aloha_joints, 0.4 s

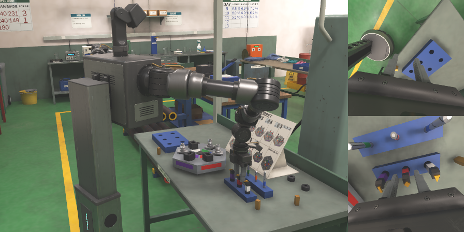R joints 85 56 -123 114 -57 -17 -16, 389 -386 71, 0 -1 -100, -34 -94 1, 40. L joints 108 63 -117 127 -76 0 -113, 396 401 232, 0 0 -100, 100 9 0, 40. Torso joints 899. Base. Camera -721 -1260 751, 62 74 -27, 76 -65 -2
[1.887, 1.099, -2.046, 2.210, -1.333, -0.001, -1.975, 0.36, 1.479, 0.976, -2.147, 1.993, -0.987, -0.300, -0.278, 0.37, 0.899, 0.000, 0.000, 0.000]

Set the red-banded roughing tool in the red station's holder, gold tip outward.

[1.887, 1.098, -2.046, 2.210, -1.333, -0.001, -1.975, 0.36, 1.467, 0.974, -2.147, 1.983, -0.976, -0.306, -0.288, 0.37, 0.899, 0.000, 0.000, 0.000]
